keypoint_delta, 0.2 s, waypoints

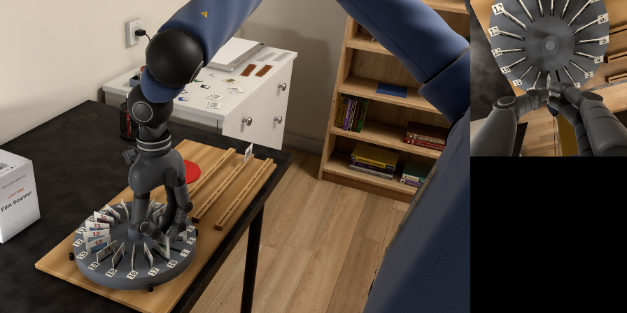R -99 598 736, 8 100 -4, 68 -2 73, 0, tips 0 -11 176, 15 9 177, -15 9 178. Camera 700, 3 50 87, 100 -7 0

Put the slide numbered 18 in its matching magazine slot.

R499502502t500510495i500492497m500492497
